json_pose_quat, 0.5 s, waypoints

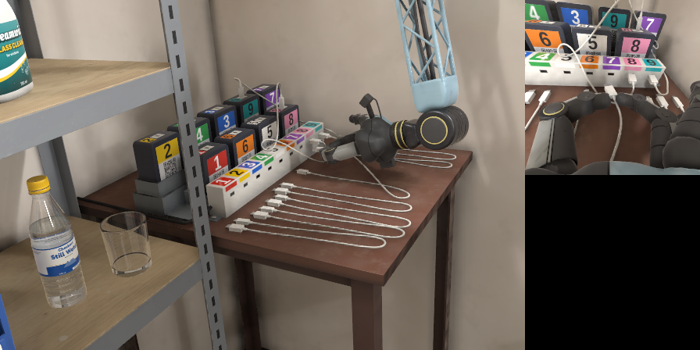R 610 -323 45, 94 -19 -30, -18 -98 4, 7, tips 0 -15 156, 30 125 156, 0 15 164, -30 126 155. Base. Camera 191 822 484, 43 -82 -37, -90 -43 -9
{"arm": {"position": [0.610, -0.323, 0.045], "rotation": [0.070, 0.803, -0.063, 0.589], "gripper": 0.007, "thumb": [0.000, -0.015, 0.156], "index": [0.030, 0.125, 0.156], "middle": [0.000, 0.015, 0.164], "ring": [-0.030, 0.126, 0.155]}, "base": [0.000, 0.000, 0.000]}

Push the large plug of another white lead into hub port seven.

{"arm": {"position": [0.639, -0.326, 0.041], "rotation": [0.107, 0.775, -0.102, 0.615], "gripper": 0.000, "thumb": [0.000, 0.000, 0.146], "middle": [0.000, -0.013, 0.144], "ring": [-0.030, 0.127, 0.155]}}
